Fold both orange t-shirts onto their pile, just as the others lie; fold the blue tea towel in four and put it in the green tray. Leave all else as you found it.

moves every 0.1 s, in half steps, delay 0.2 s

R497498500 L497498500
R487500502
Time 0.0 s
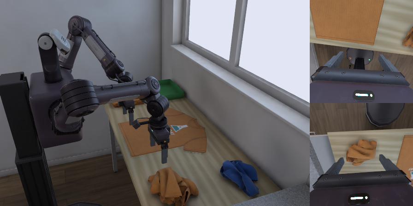C527 R504666471500600500463500593110e447579423 L466674554500600501537501407110e408561591

R475504504
R457508507e482500490
R440510508e470494489
R430512510e471502482
R428514512
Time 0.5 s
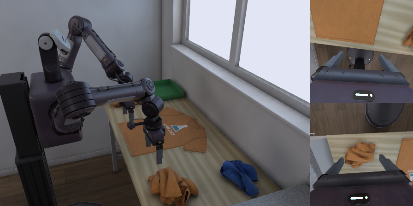C527 R496668472500600500463500593110e443579421 L466674554500600501537501407110e408561591

R430514510 L499500502
R430514510
R441512509
R457508507e518552471
R471506506e549592463
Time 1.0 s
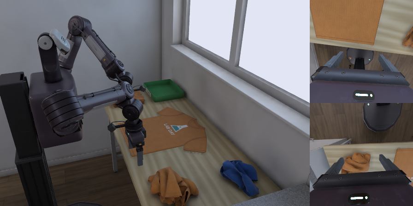C527 R478672474500600500463500593110e437584414 L466674554500600501537501407110e408561590

R486504501e537568476
R496500499e512520495
hold
hold
hold
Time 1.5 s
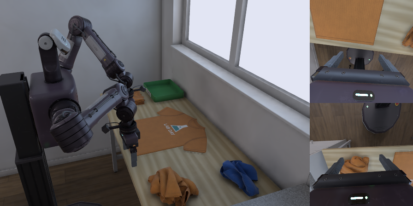C527 R474673475500600500463500593110e443597408 L466674554500600501537501407110e408561591

hold
R497498500
hold
hold
hold
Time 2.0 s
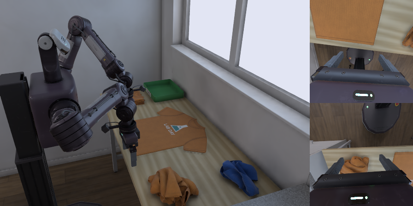C527 R474672475500600500463500593110e443597408 L466674554500600501537501407110e408561590

B504503500
B514509500
B526517500
B537524500
B544529501
B546531501
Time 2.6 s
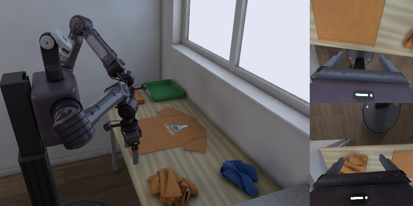C527 R477672479500600501463499593110e447596414 L469673559500600501537501407110e412561596

B544530500
B539526500
B531519500
B519512500
hold
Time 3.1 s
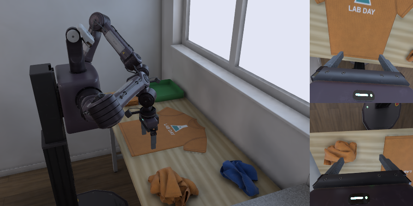C527 R496672506500600500463500593110e465598440 L487674586499600500537501407110e430561622

hold
hold
hold
hold
hold
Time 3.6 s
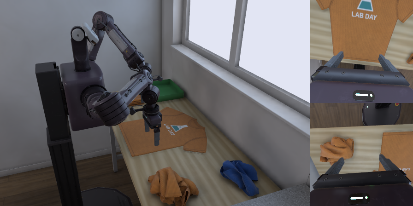C527 R497672508500600500463500593110e466598442 L488673587500600501537501407110e431561624

L497500503
hold
hold
hold
hold
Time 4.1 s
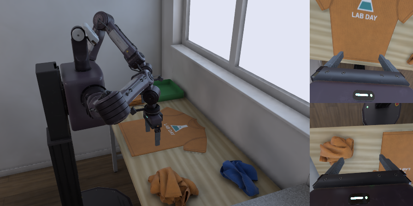C527 R498672509500600500463500593110e466597442 L489674588500600501537501407110e431561624

R499500502
Re508494499 Le511494499
R497498500
R497498500e507494501 Le511494496
Re504498501
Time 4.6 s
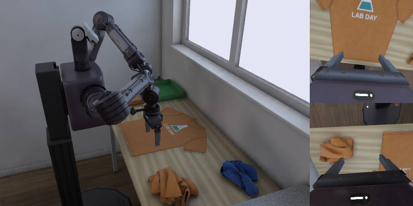C527 R498672508500600500463500593110e467596442 L489673588500600501537501407110e433560624

hold
hold
hold
R497496500 L497496500
R497486500e502486501 L497488500e503490500
R499472502e503470503 L499472502e504474498
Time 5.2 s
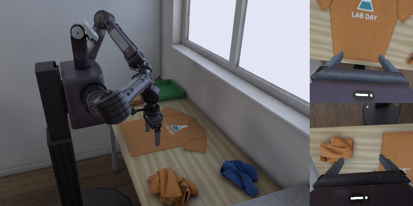C527 R498672508500600500463500593110e468596442 L489674588500600501537501407110e433560624

R499458502e503458503 L499458502e501462498
R496448502e499454502 L496450502e497458500
R496450502e499454502 L496450502e497458500
R496454502e500456503 L496454502e501460498
R497460500e502458501 L497460500e504462498
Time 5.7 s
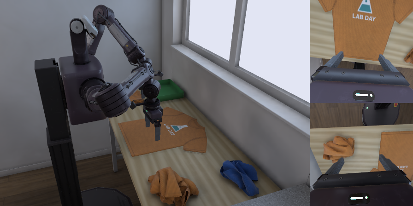C527 R498664508500600500463500593110e467589442 L489665588500600501537501407110e432552624

R499460502e502458501 L499460502e504462498
R497460500e502458501 L499460502e504462498
R497458500e502458501 L497458500e504460498
R496464502e504460501 L496466502e508462497
R496476502e507470501 L496480502e511472496
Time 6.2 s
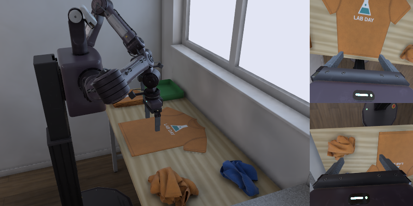C527 R498651508500600500463500593110e467575442 L489652588500600501537501407110e432538624

hold
hold
hold
hold
hold
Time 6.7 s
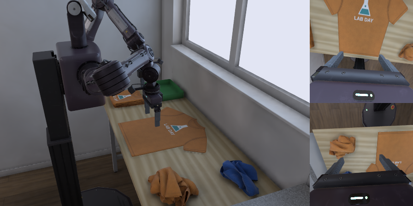C527 R498648508500600500463500593110e468571442 L489649588499600501537501407110e433535624

hold
L500498500500496500500
L503498500498492499500
L507498498497486497500
L511498499497480497500
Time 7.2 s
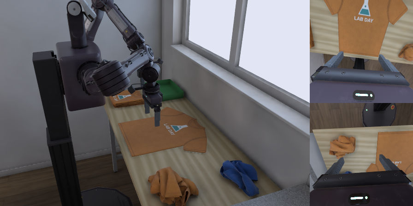C527 R498647508500600500463500593110e468571442 L489649588500600501538501408110e433535624

L515500498497474497500
L520500499496466499500
L524500497494460498500
L527502497494456498500
L531502501493450496500
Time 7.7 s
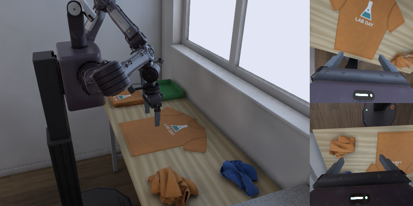C527 R498647508500600500463500593110e468572442 L494649587502600498557497418110e436537626

L533502502491444498500
L537504503491438498500
L539506505490434499500
L539506507489430501500e525526517
L542508513489424501500e525528517
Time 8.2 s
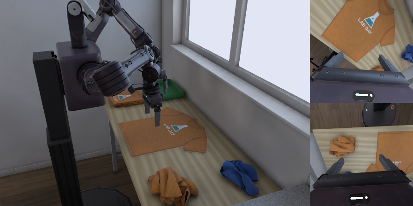C527 R498647509500600500463500593110e468572442 L504650587507599492592491463110e443544633

L542512516487420502500e525534520
L541514520486416504500e527538521
L543516524488414505500
L540520527488412505500
R497500500 L538526533486410507500
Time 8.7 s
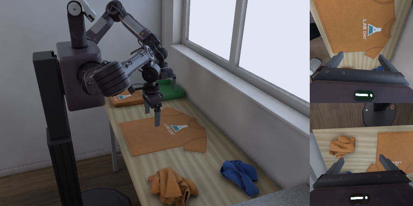C527 R498647508500600500463500593110e468572442 L517654591512599488593494537110e450553638

L534528538486408509500e523544520
L531530541486406509500e520542517
L527534545488406511500e518544519
L521538548488408511500e518548519
L517540550491408511500e515548519
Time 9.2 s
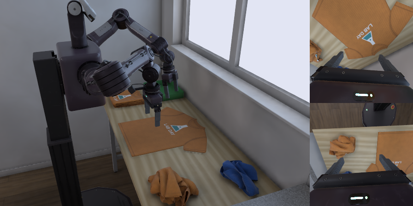C527 R498647508500600500463500593110e468572442 L526661599514598487539506592110e454562644

L513542552491410511500e514548515
L509544553492412512500e512548513
L502546555494414513500e511546512
L498544554495416512500e508544512
L493544553496420510500e506542511
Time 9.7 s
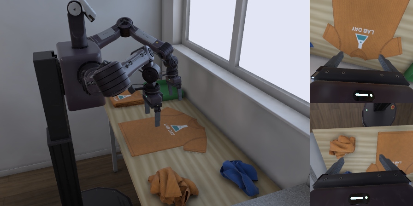C527 R498647508500600500463500593110e468572442 L532674615513599491446515583110e458578650

L490544550496424510500e505540510
L487544548498430509500
L483542544499436510500
L481538542501440508500
L483534538502446507500
